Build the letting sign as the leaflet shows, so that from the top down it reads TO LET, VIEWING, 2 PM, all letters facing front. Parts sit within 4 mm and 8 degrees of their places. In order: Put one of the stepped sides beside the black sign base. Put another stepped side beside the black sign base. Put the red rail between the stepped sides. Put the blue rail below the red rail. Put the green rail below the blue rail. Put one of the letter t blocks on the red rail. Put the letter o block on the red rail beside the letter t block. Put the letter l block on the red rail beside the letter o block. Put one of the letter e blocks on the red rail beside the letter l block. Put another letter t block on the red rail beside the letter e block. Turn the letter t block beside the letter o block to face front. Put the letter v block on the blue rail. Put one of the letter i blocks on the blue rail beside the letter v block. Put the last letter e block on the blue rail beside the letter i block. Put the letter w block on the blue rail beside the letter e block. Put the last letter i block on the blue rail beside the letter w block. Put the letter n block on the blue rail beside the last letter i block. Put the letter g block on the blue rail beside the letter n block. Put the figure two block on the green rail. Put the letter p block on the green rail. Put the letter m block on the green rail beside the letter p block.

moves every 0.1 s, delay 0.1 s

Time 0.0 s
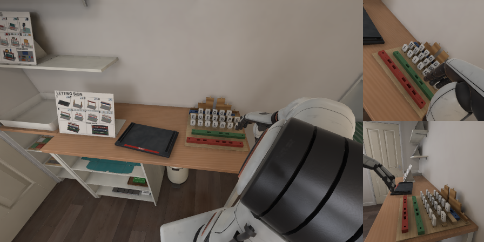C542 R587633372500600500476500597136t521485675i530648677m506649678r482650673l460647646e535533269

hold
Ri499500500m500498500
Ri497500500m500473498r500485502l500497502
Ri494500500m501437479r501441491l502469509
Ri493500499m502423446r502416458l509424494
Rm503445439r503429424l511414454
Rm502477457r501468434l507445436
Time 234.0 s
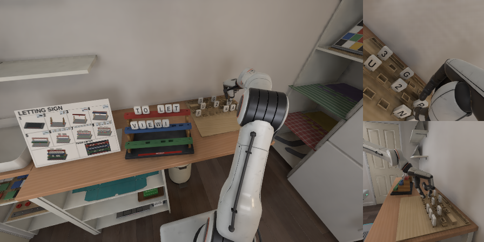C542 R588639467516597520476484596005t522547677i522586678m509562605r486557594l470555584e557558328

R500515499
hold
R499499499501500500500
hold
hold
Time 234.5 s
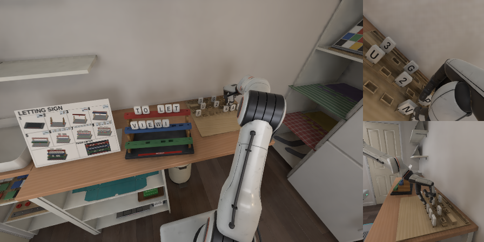C542 R588645467516596521476483596005t522547677i522586678m509562605r486557594l470555584e557559329

R497511499500499500500t499503500i500498500
R496522500501499500500t499505500i500495500
R497522500t500505500
R499512499t500505500i500495500
Rt500501499i500498499
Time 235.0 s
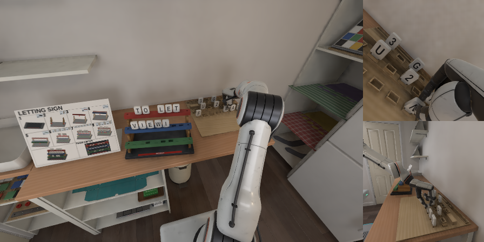C542 R587652467516596522475483595000t521551677i522583678m509562605r486557594l470555584e558561331

Rt501504498i501495498m500500498r500500498l500501498
R499500499t501506498i501494498m500499495r500500496l501500496
Rr500500496l501500496
Rm500500495r500500496l501501496
Rm500500495r500500496l501501496
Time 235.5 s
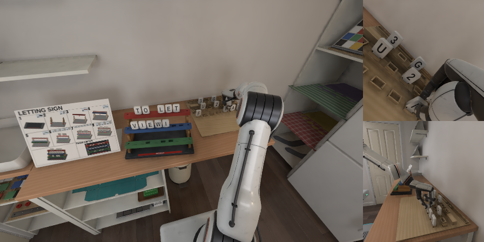C542 R587653468516596522475482595000t521552676i523581678m509561602r486557590l470555581e558561331

Rr500501496
R500497499m500500496r500501496l500501497
R500489499m500500496r500501496l500501497
R499477499
R496462497499501500500m500501496r500501497l500501498
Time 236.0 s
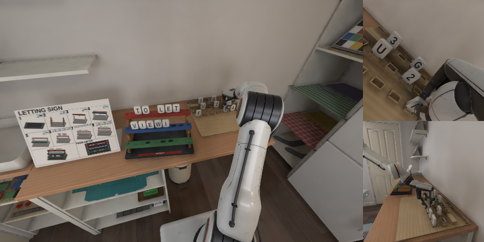C542 R587651467516596522475482595000t521552676i523581678m509562595r486558584l470558575e557559330

R492453494498501500500
R484451487497501499500r499502499
R475457480497502499500
R465468473497502499500
R460479468497502500500
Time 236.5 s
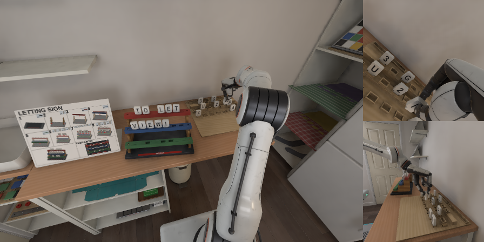C542 R581630462517597519477485596000t521552676i523581678m509563592r486559582l469558574e552551322

R456487464498502500500
R457492462498502500500
R459494459497502500500
R462495458497502500500
R464495456498502500500
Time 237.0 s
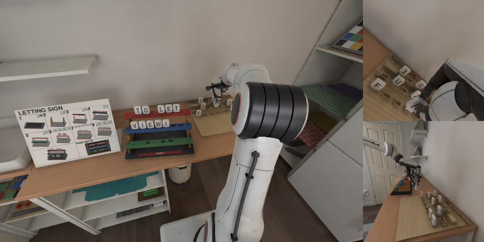C542 R558622441518597516482488598000t521552676i523581678m509563592r485560582l469558574e540538298

R465495453
R467495453499501500500
R466496453499502501500
R465496456
R462496458499501501500
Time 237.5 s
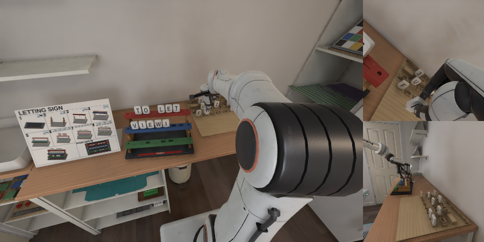C542 R539620417518597516486487598000t521552676i523581678m509563592r485560582l469558574e536533273

R457496463499501500500
R452496468499501500500
R448495478500501501500
R446496486500501501500
R445499490500501501500
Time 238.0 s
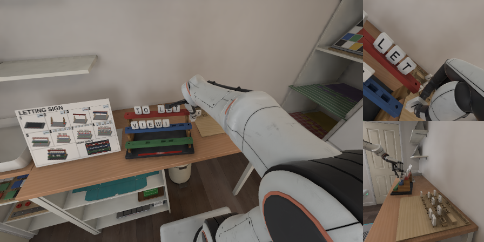C542 R515617401519597518488484598000t521552676i523581678m509563592r485560582l469558574e540534262

R450503493501501501500
R463510495501500501500
R478515497
R492512499
R498504499
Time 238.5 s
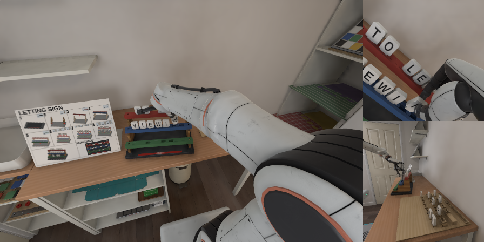C542 R495621398519596519490483598000t521552676i523581678m509563592r485560582l469558574e539533267

hold
hold
R501500500
hold
R501500500
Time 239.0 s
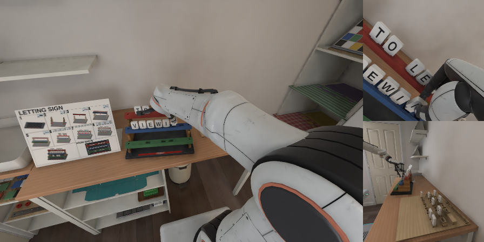C542 R495622398518597519489483598000t521552676i523581678m509563592r485560582l469558574e539533267

R502500500
hold
R502500500
hold
hold
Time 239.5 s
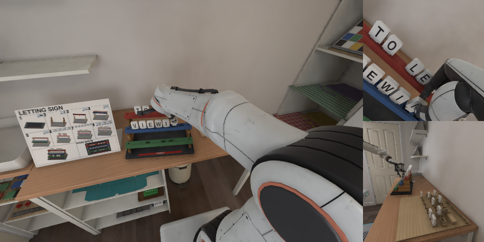C542 R495622398518597519489483598000t521552676i523581678m509563592r485560582l469558574e539533267

R500500500500501500500
R499501501498502500500
R498503502497503500500
R498504502
R499505500
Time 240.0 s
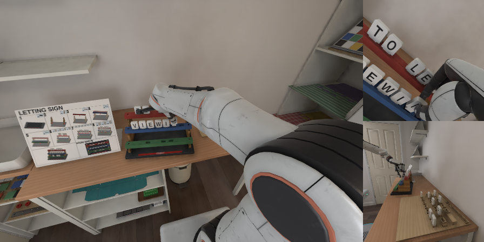C542 R495623399519597516492486599000t521552676i523581678m509563592r485560582l469558574e538533269

R501504499
R501505499
R501505500500500501500
R501505500
R501503500
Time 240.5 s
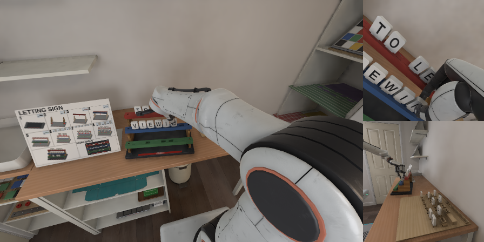C542 R494626399518597515492486599000t521552676i523581678m509563592r485560582l469558574e537533271

hold
R501499499
hold
hold
R500500500
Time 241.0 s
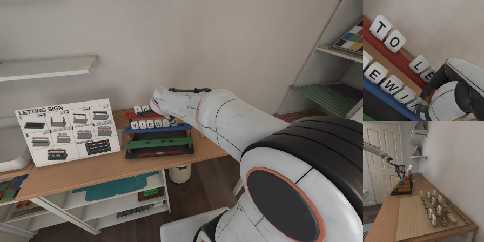C542 R495626399518597515492486599000t521552676i523581678m509563592r485560582l469558574e537533271

hold
hold
Rt501503499i501497499
R501499500t500501500i500499500
Rt500499500i500501500
Rt500498500i499502500
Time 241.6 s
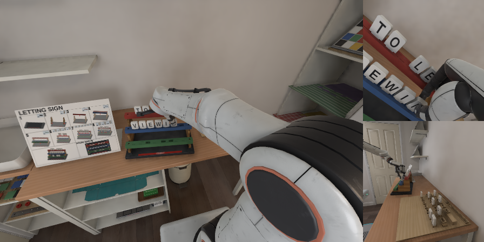C542 R494626399518597515492486599000t521551677i523582678m509563592r485560582l469558574e537533271

Rt500498500i499502500
R500497499t500497500i499503500
R500487498i500503500m500500501r500500501l500500501
R501475498m500501505r500500504l500499502
R504462500500499500500m500501506r500500505l501496505
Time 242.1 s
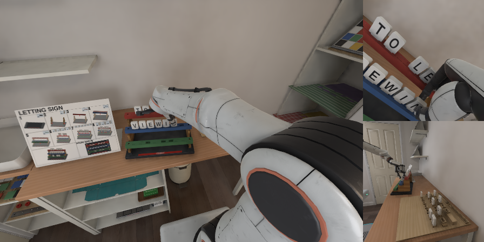C542 R494623399518597516492485599005t521548677i522585678m509563592r485560582l469558574e538533269

R508455505m500501506r500499505l501497505
R517458516500499500500m500497506r500500505l501498505
R526470528500498500500m500498506r500500503
R532488538500498500500m500498506r500500503l501500503
R534502542501498500500r500499502l501500502
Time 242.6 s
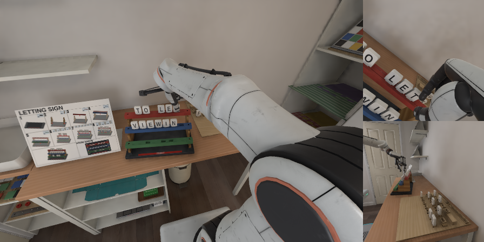C542 R503604407518597516489486598005t521547677i522586678m509562602r486559590l470555581e537533271

R534511543r500499502l501500502
R534513542502498499500r500499502l500501502
R535514541502498499500
R535514541502498500500r500499502
R535515542502498500500r500499501
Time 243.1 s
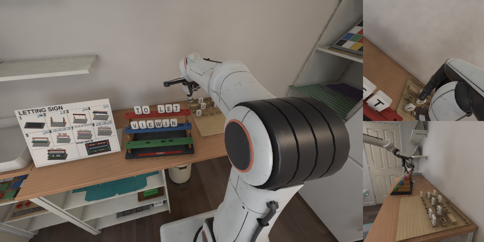C542 R519609428518597516486486598005t521547677i522586678m509561605r486558593l470555584e534534285

R534515542502498500500
R534516542502498500500
R535516542503498500500
R535516542
R535516541502499500500
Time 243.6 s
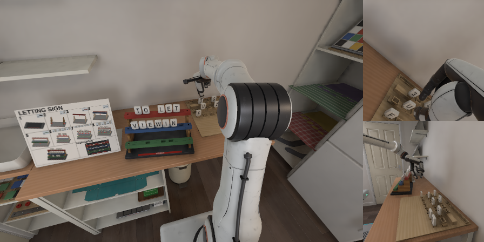C542 R538618454516597518481485597005t521547677i522586678m509561605r486557594l470556584e538543311

R533517540502498499500
R533518541503498499500
R532519541503498500500
R532519540502498500500t500499500
R531520539
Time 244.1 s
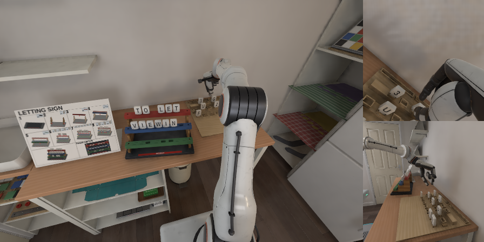C542 R556627476516597519477485596005t521547677i522586678m509561605r486557594l470556584e545560333

R528522535502499500500
R521523526
R513521516503499500500
R505512507
R501503502
